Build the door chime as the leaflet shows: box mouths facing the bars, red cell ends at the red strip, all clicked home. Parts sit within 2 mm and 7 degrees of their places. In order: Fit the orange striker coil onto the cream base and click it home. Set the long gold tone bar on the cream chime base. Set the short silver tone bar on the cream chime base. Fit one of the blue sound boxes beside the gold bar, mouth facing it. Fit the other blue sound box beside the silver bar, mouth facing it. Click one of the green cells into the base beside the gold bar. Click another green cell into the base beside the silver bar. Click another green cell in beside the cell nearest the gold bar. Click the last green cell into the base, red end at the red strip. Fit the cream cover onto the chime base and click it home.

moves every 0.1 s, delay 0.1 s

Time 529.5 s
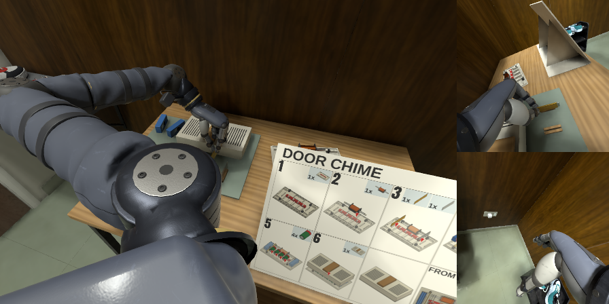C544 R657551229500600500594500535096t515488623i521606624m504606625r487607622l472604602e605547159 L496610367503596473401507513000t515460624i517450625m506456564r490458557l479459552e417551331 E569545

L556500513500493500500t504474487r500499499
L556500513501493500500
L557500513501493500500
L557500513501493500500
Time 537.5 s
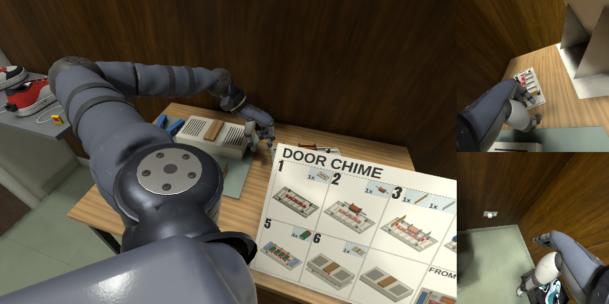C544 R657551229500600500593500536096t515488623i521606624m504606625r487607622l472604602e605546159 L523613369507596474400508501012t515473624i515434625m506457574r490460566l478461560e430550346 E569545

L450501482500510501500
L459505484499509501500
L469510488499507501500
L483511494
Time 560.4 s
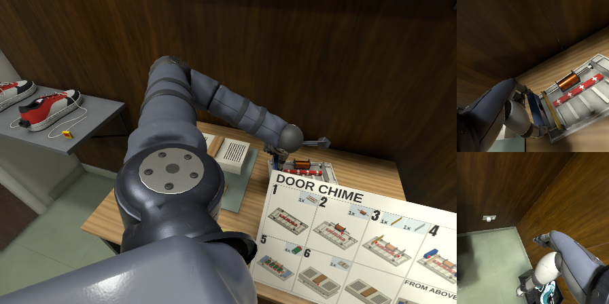C544 R657551229500600500594500535096t515488623i521606624m504606625r487607622l472604602e605546159 L544639379500600500493500400052t515498624i516407627m507455563r490457556l478458551e470557366 E569545

R500500499
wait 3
R500500500
hold
L501501501500499500500
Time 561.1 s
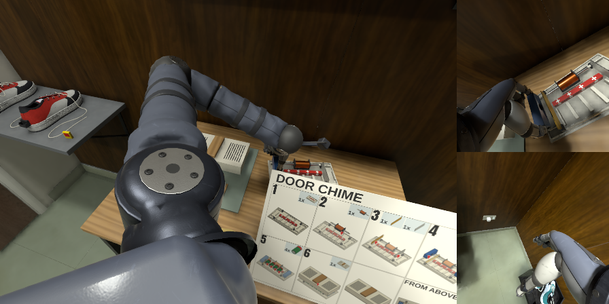C544 R657551229500600500594500535096t515488623i521606624m504606625r487607622l472604602e605546159 L544639379500600500493500400052t515498624i516407627m507455563r490457556l478458551e470557366 E569545

L502503502500498501500
L502506501502498504500
L503508499504499506500e519502503
L503508498505500508500e523501503
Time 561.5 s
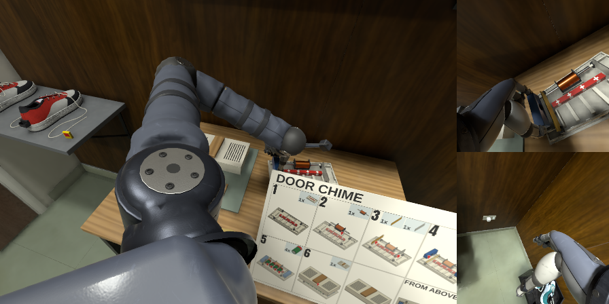C544 R657551229500600500594500535096t515488623i521606624m504606625r487607622l472604602e605546159 L545641379496600502495502400052t515498624i516407627m507455563r490457556l478458551e473557366 E569545

L503507499505500509500
L503507499504500507500
L502506498502500505500
L502504497501500503500
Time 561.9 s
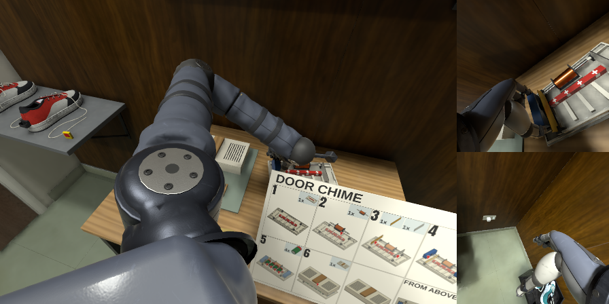C544 R657551229500600500593500535096t515488623i521606624m504606625r487607622l472604602e605547159 L546645379485599508495507400052t515498624i516407627m507455563r490457556l478458551e482559367 E569545

L503502496500500500500
L500501498498500495500
L497502501495500490500
L494504503493500488500
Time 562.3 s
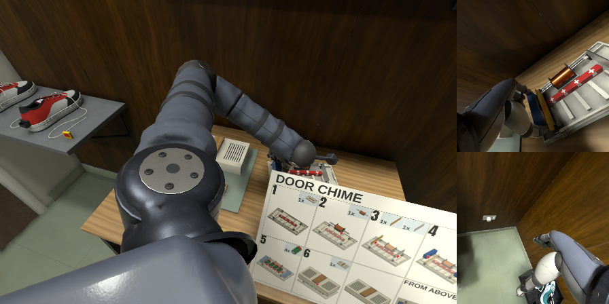C544 R657551229500600500593500535096t515488623i521606624m504606625r487607622l472604602e605547159 L546646378491599505495505400052t515498624i516407627m507455563r490457556l478458551e481559367 E569545

L494504503493500488500
L496503502496500492500
L499502502
hold
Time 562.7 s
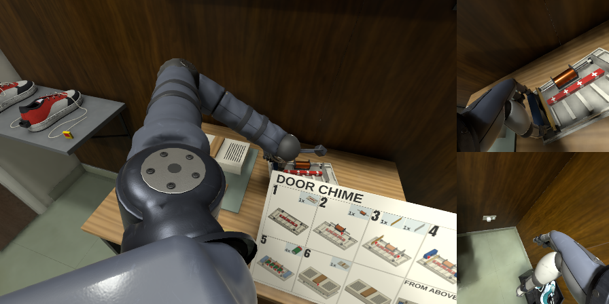C544 R657551229500600500593500535096t515488623i521606624m504606625r487607622l472604602e606547159 L545647379502600499495499400052t515498624i516407627m507455563r490457556l478458551e474558366 E569545

hold
L499500500t503475499i500516501
hold
Lt502481500i500512502
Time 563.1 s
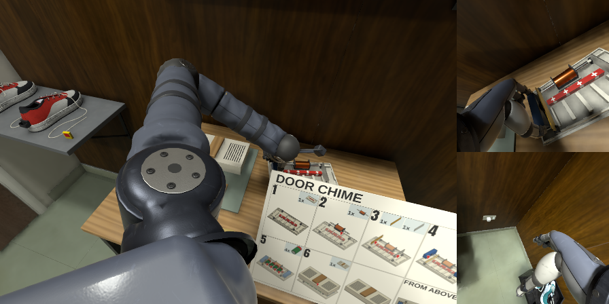C544 R657551229500600500593500535096t515488623i521606624m504606625r487607622l472604602e605547159 L545647379502600499495499400052t515499624i515407627m507455563r490457556l478458551e474558366 E569545

Lt500493501i500504501
Lt499501500i500499500
Lt499502500i500497500
hold
L500498500
